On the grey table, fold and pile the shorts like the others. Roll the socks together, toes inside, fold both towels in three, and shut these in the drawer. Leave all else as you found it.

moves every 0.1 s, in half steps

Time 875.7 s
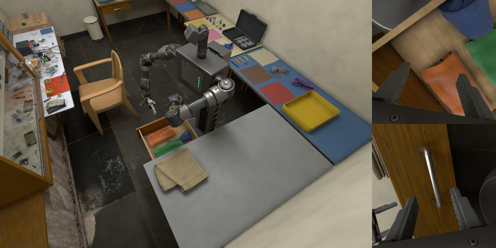C556 R428841506546537419482593533047e409756594 L484822474493600502471500404066e481732416

hold
hold
R504504493 L499482499500506500500
R511508483 L496460493500514500500e487448496
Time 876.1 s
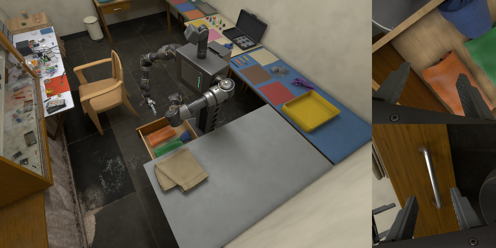C556 R428841505546537419481593533047e409756593 L484820473493600502469500405066e481731416

R516512471 L495438485500524497500e483412495
R520514467 L495426476498530496500e488404483
R519514468 L498426470498532496500e501418473
R517514470 L499432463498532496500
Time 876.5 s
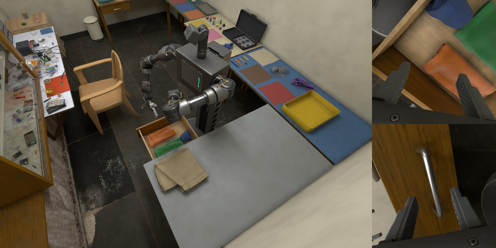C556 R432844499546537419482593532047e410760589 L483806469496600502450500413066e479714413

R513510474 L503440453498530496500
R513510477 L508446445499528499500
R509508481 L515450434499526499500
R511508483 L520452426497528497500
